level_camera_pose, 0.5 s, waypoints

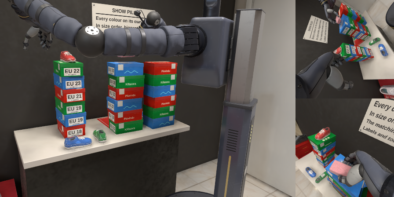R -111 58 1285, -25 91 -32, -76 2 65, 38, tips 16 20 124, 21 74 125, 5 74 125, -12 73 121, -28 74 109. L -446 38 972, -41 87 28, -56 0 -83, 68, tips 15 -5 124, 21 -88 125, 4 -88 125, -13 -88 121, -27 -90 109. Base. Camera 508, 1 23 97, 100 -4 0
R472514571475591468424502565038t500500500i500500500m500500500r500500500l500500500 L388509493459587528444500417068t500500500i500500500m500500500r500500500l500500500 B500500500

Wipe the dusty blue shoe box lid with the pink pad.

R462518567467591477446502584023t500513498i499494499m500497499r500497500 Li500499500m500499500l500499500
